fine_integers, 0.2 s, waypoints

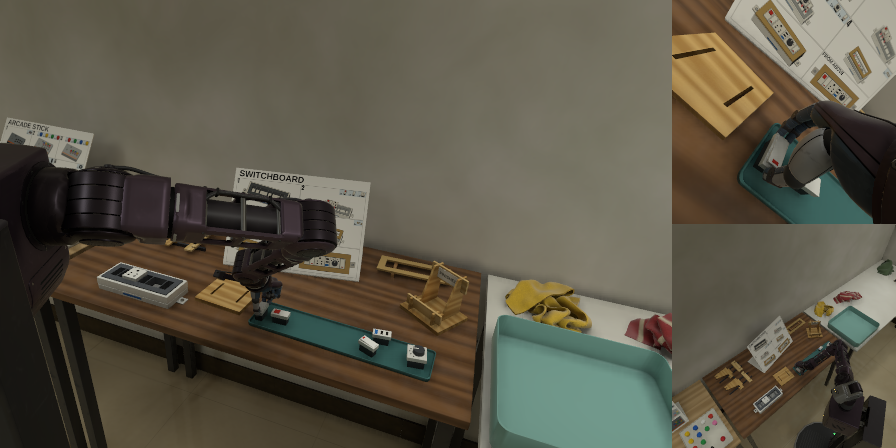R 406 -365 37, 0 0 -100, 92 -39 0, 39, tips 13 13 105, 20 65 105, 5 65 105, -8 33 49, -18 33 44. Base. Camera -510 -399 722, 89 -13 -44, -11 -99 7
40611,-36539,3726,-26171,-17320,-4,3927,1256,1305,10465,2007,6481,10535,541,6503,10541,-801,3331,4876,-1786,3329,4391,0,0,0

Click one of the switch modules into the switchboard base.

40734,-36412,5853,-26176,-17318,-5,2465,1450,3821,9853,1880,5164,10256,450,5186,10132,-802,3429,4807,-1782,3429,4319,-5,-15,-1
